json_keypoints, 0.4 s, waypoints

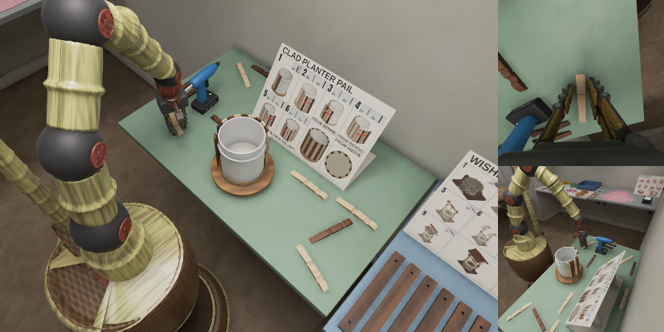R 438 276 27, 4 13 -99, -94 34 0, 32. Base. Camera 23 -472 1001, 40 38 -83, 69 -72 0
{"arm": {"points": [433.1, 260.6, 145.7, 462.8, 267.0, 26.8, 414.0, 284.5, 26.8]}, "base": [0.0, 0.0, 0.000]}

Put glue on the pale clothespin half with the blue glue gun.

{"arm": {"points": [423.7, 284.4, 188.8, 467.2, 270.6, 68.6, 379.0, 296.7, 68.9]}}
